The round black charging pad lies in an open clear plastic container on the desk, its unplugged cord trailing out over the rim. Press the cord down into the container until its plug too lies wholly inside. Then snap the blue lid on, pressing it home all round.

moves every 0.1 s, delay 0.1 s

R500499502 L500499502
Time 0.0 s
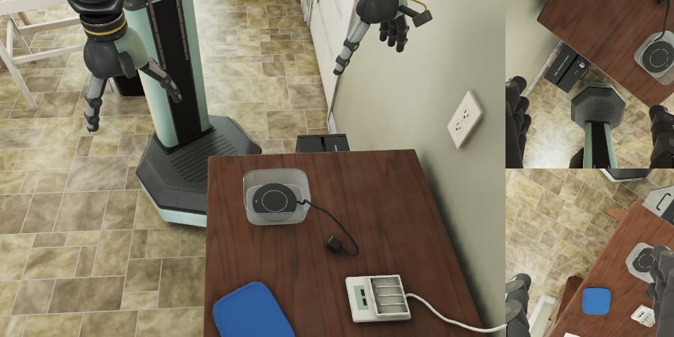C553 R447621374499600500581500559126t500425645i523574647m500574647r477574647e381527403 L557623413500600500419500441126t500576645i523426647m500426647r477426647e554537488

R499501500498498500500t500503500i500496500m500496500r500496500
R496504498494494499500t500507500i500493500m500493500r500493500
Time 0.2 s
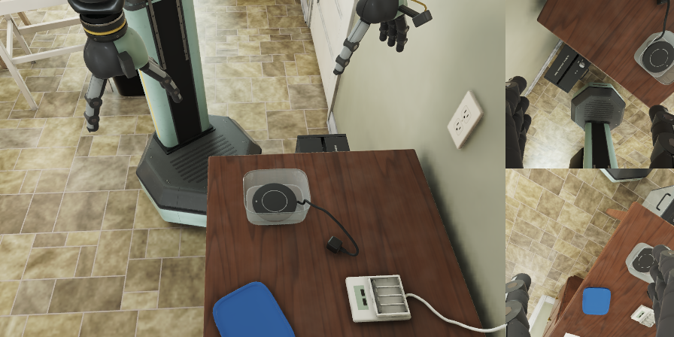C553 R447621374499600499580501560126t500425645i523573647m500573647r477573647e381527403 L557623413500600500419500441126t500576645i523426647m500426647r477426647e554537488

R492509495489488498500t500510500i500490500m500490500r500490500
R489514492484483497500t500510500i500490500m500490500r500490500
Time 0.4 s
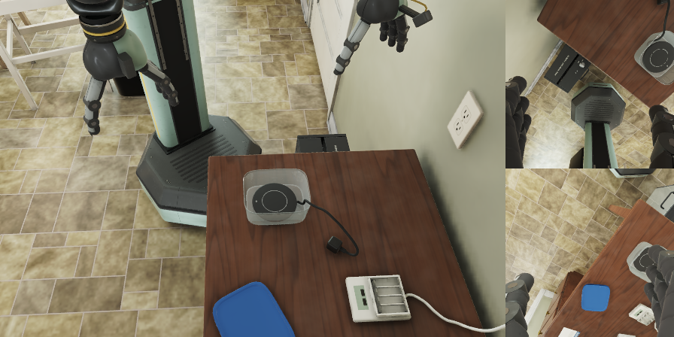C553 R446622373500600494577503564120t500430646i523568647m500568647r477568647e380527403 L557623413500600500419500441126t500576645i523426647m500426647r477426647e554537488

R486518490480479496500t500509499i500490499m500490499r500490499
R484520488478476495500t500507499i500490499m500490499r500490499
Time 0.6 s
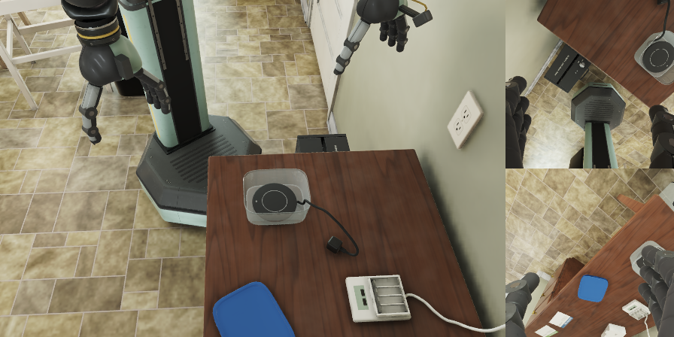C553 R443627369506597478564513576105t500437645i523560647m500560647r477560647e371531404 L557623413500600500419500441126t500576645i523426647m500426647r477426647e554537488

R484521487477475495500t500506500i500490500m500490500r500490500
R484522486477474495500t500506500i500489500m500489500r500489500
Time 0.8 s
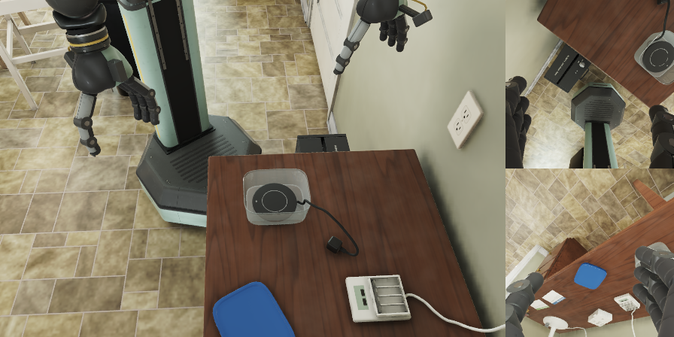C553 R440632366516592465549524584095t500440645i523553646m500553646r477553646e361538406 L557622413500600500419500441126t500576645i523426647m500426647r477426647e554537488

R486518489480478496500t500508500i500489500m500489500r500489500
R490512493485485497500t500509500i500488500m500488500r500488500
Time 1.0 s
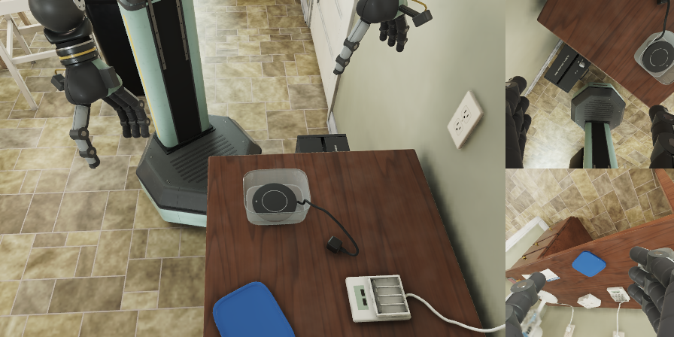C553 R438635364524587457538533587088t500443645i523548647m500548647r477548647e354544407 L557623413500600500419500441126t500576645i523426647m500426647r477426647e554537488

R494508495489490498500t500509500i500495500m500495500r500495500
R496507496491491498500t500509500i500495500m500495500r500495500
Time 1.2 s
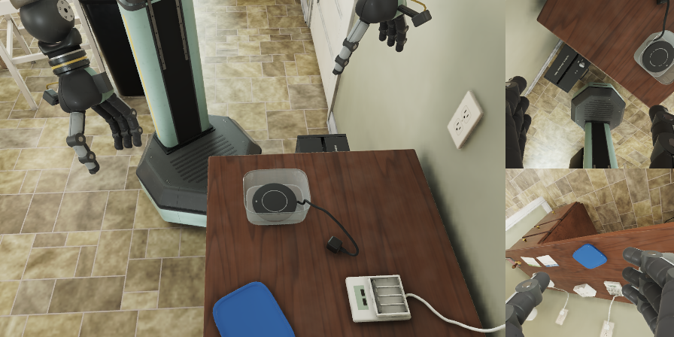C553 R436637362530582451531540586076t500447645i523542647m500542647r477542647e345556410 L556622413500600500419500441126t500576645i523426647m500426647r477426647e554537488

R495507496491490498500t500510500i500496500m500496500r500496500
R495508497491490498500t500510499e481582525
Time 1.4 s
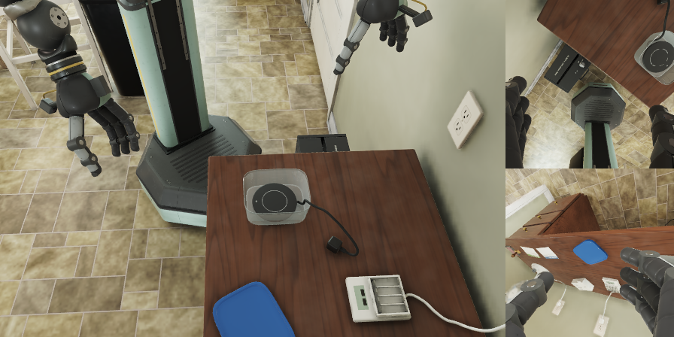C553 R435639361535578448525545585070t500452645i523540647m500540647r477540647e339566413 L557623413500600500419500441126t500576645i523426647m500426647r477426647e554537488

R497508497490489498500t500503500i500497500m500497500r500497500e488586531
R498508497489488498500i500499500m500499500r500499500e495574535
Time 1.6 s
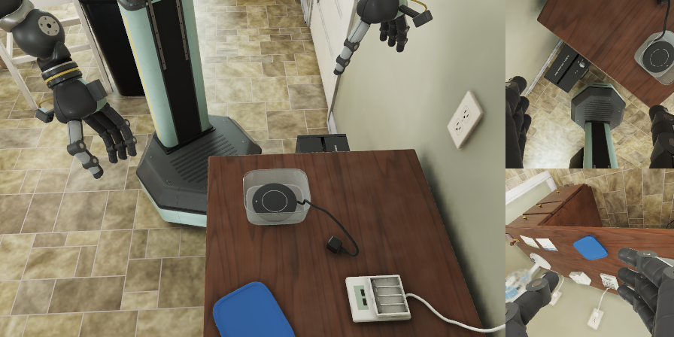C553 R434641359542573446518552583062t500458645i523538647m500538647r477538647e334594422 L557622413500600500419500441126t500576645i523426647m500426647r477426647e554537488

R498509497489488498500t500502500e497557537
R499510495487487499500t500504500i500498500m500498500r500498500e498544536 L501500502
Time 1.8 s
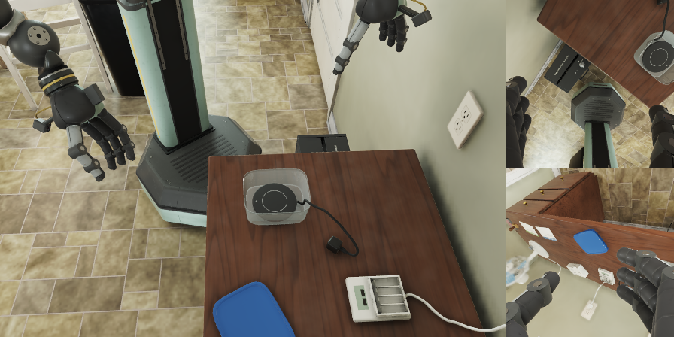C553 R434643358548568444511558581062t500457645i523537647m500537647r477537647e333607430 L557622413500600500419500441126t500576645i523426647m500426647r477426647e554537488

R505513493484482502500t500513498i500493499m500493499r500493499
R513516491482478506500t500501500i500500501m500499500r500499500
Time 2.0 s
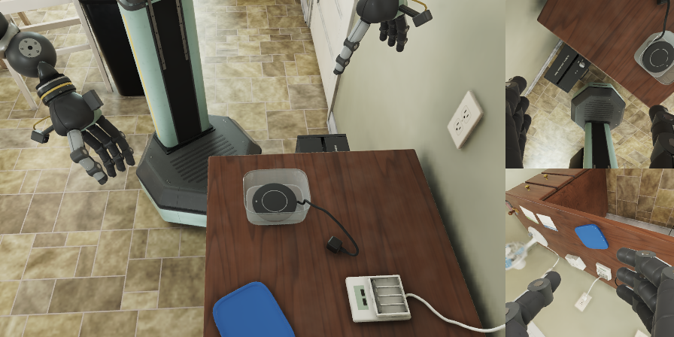C553 R434645357552564443505564576059t500460645i523536647m500536647r477536647e333611434 L557623413500600500419500441126t500576645i523426647m500426647r477426647e554537488

R527514493484480511500t500503500i500501500
R539512496486482515500t500497500i500503500m500504500r500504500e517492464
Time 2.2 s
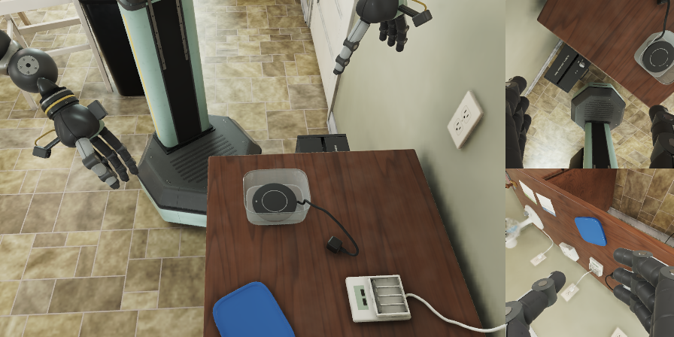C553 R440649354558560445485574565053t500463645i523535647m500535646r477535646e335614434 L556622413500600500419500441126t500576645i523426647m500426647r477426647e554537487

R543509499487484516500t500498500m500502500r500502500e525497461
R542507500488485515500i500501500e533514469
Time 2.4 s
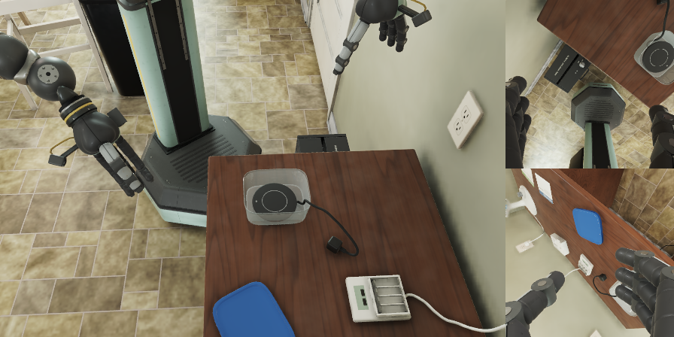C553 R447651354558561446472577557055t500463645i523536647m500536646r477536646e337613430 L557623413500600500419500441126t500576645i523426647m500426647r477426647e554537487

R542506502489485514500e539523474
R547507502489484515500e547525474
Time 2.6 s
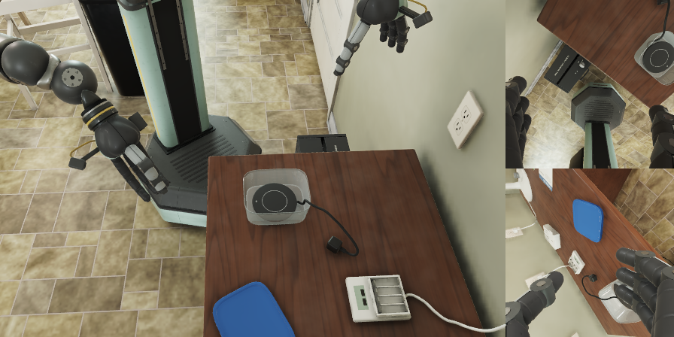C553 R458654353557563448455577544057t500462645i523537647m500536646r477536646e347618421 L557623413500600500419500441126t500576645i523426647m500426647r477426647e554537487

R556508501487482518500e558524471
R564509501485479521500e567522471
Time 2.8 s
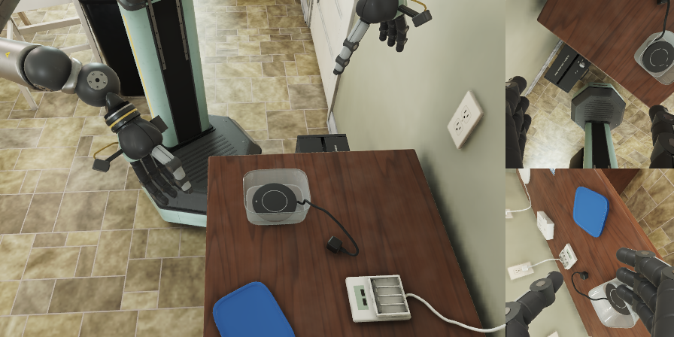C553 R470656353555566449440574530057t500462645i523537647m500536646r477536646e359624415 L556622413500600500419500441126t500576645i523426647m500426647r477426647e554537487

R567510501484476521500
R567510501485475520500
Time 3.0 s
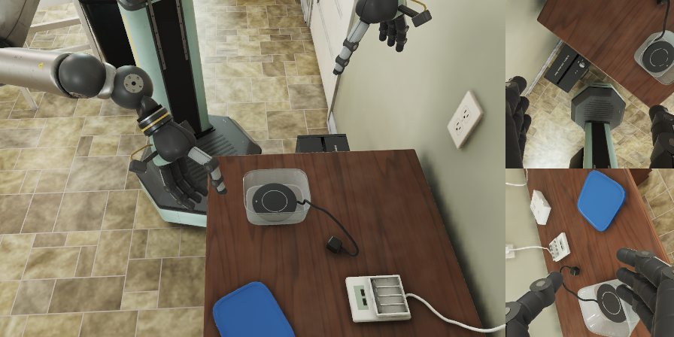C553 R484659353553569451425565510057t500462645i523537647m500536646r477536646e374627409 L557623413500600500419500441126t500576645i523426647m500426647r477426647e554537487

R566510501485475519500
R565510501485475519500
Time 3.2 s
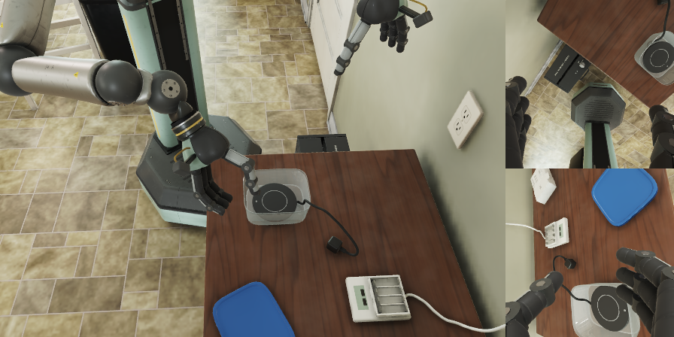C553 R499662353552571453416554488057t500462645i523537647m500536646r477536646e388627404 L557623413500600500419500441126t500576645i523426647m500426647r477426647e554537488

R563512500485475519500
R562516499486475519500e564476485
